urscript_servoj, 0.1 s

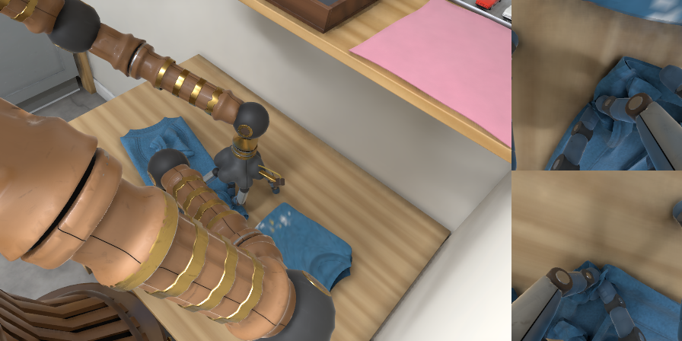R joints 52 49 -133 109 29 -76 18, 405 -107 822, 9 -4 -100, 42 91 0, 1, tips 0 -9 179, 123 0 173, 0 12 178, -121 0 174. L joints 7 43 -86 66 48 -80 125, 572 -83 822, -9 5 -99, -46 -89 0, 1, tips 0 12 179, 125 0 172, -1 -8 180, -124 0 173. Torso joints 589. Base. Camera 118 -548 1756, 47 41 -78, 73 -68 8
servoj([0.9145, 0.8510, -2.3258, 1.9011, 0.5051, -1.3244, 0.3176]) # right
rq_move(253) # right
set_thumb([0.000, -0.009, 0.179]) # right
set_index([0.123, 0.000, 0.173]) # right
set_middle([0.000, 0.012, 0.178]) # right
set_ring([-0.121, 0.000, 0.174]) # right
servoj([0.1282, 0.7522, -1.5053, 1.1445, 0.8452, -1.3893, 2.1750]) # left
rq_move(254) # left
set_thumb([0.000, 0.012, 0.179]) # left
set_index([0.125, 0.000, 0.172]) # left
set_middle([-0.001, -0.008, 0.180]) # left
set_ring([-0.124, 0.000, 0.173]) # left
set_torso([0.589])
set_base([0.000, 0.000, 0.0000])

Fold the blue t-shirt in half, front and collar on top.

servoj([0.9108, 0.8540, -2.3177, 1.9157, 0.5088, -1.3407, 0.3216]) # right
rq_move(255) # right
set_thumb([0.000, 0.001, 0.174]) # right
set_index([0.117, 0.000, 0.176]) # right
set_middle([0.000, -0.001, 0.171]) # right
set_ring([-0.117, 0.000, 0.177]) # right
servoj([0.1405, 0.7676, -1.5273, 1.1649, 0.8614, -1.3958, 2.1886]) # left
rq_move(255) # left
set_thumb([0.000, 0.003, 0.174]) # left
set_index([0.116, 0.000, 0.176]) # left
set_middle([0.000, 0.008, 0.170]) # left
set_ring([-0.118, 0.000, 0.176]) # left
set_base([0.000, 0.000, -0.0003])
